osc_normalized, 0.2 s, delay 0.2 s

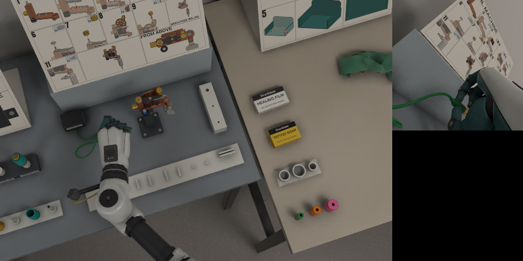R 600 -360 122, 35 -58 -74, 63 -43 64, 1, tips 18 35 106, 19 57 108, 7 45 63, -10 43 56, -22 41 51. Base. Camera 200 -209 1327, 19 -22 -96, -75 -66 0

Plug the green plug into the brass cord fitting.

[0.038, -0.045, 0.092, -0.100, -0.153, 0.008, 1.00, -0.002, -0.021, 0.012, -0.005, 0.012, 0.012, 0.000, 0.000, 0.000, 0.000, 0.000, 0.000, 0.000, 0.000, 0.000, 0.000, 0.000, 0.000]
